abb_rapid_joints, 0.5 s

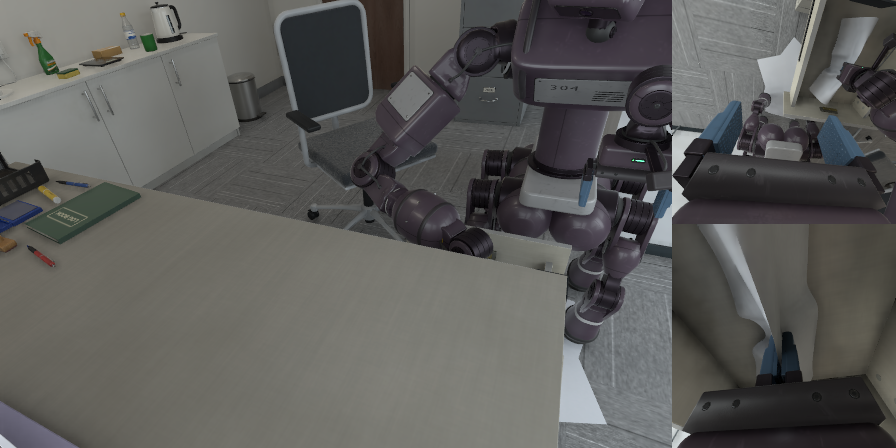R joints 68 50 -47 110 42 -88 65, 608 -150 496, 0 -1 -100, -2 -100 1, 2. L joints 109 55 -47 130 -95 111 -85, 600 77 827, 0 0 -100, 0 -100 0, 94. Torso joints 7. Camera 1294 -42 1225, -69 -44 -58, -46 88 -11
T_ROB_R: MoveAbsJ [68.5,50.3,-47.0,109.6,42.0,-87.7,64.5], vmax, fine, tool0;
T_ROB_R: g_MoveTo 1.8;
T_ROB_L: MoveAbsJ [109.0,54.8,-47.1,130.1,-95.0,111.3,-84.9], vmax, fine, tool0;
T_ROB_L: g_MoveTo 94.0;
Set_torso [7.4];

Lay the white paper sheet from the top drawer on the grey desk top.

T_ROB_R: MoveAbsJ [73.6,55.0,-41.3,124.9,52.4,-101.8,72.2], vmax, fine, tool0;
T_ROB_R: g_MoveTo 2.5;
T_ROB_L: MoveAbsJ [108.9,54.8,-47.2,130.1,-95.2,111.2,-85.0], vmax, fine, tool0;
